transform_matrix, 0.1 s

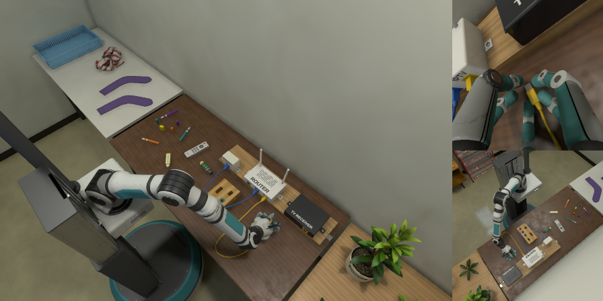R 531 -471 788, 74 10 -66, -67 0 -74, 32, tips 0 -23 146, 22 -7 147, 15 18 146, -13 21 147, -22 -7 147. Base. Camera 66 -733 2049, 39 46 -80, 72 -70 -5
matrix: 0.074 -0.667 0.741 0.531 -0.995 -0.005 0.095 -0.471 -0.060 -0.745 -0.665 0.788; gripper: 0.032; thumb: 0.000 -0.023 0.146; index: 0.022 -0.007 0.147; middle: 0.015 0.018 0.146; ring: -0.013 0.021 0.147; little: -0.022 -0.007 0.147
base: 0.000 0.000 0.000

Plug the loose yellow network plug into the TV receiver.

matrix: 0.074 -0.665 0.743 0.530 -0.997 -0.050 0.055 -0.465 0.001 -0.745 -0.667 0.785; gripper: 0.030; thumb: 0.000 -0.018 0.146; index: 0.017 -0.005 0.147; middle: 0.014 0.020 0.147; ring: -0.014 0.020 0.147; little: -0.017 -0.005 0.147
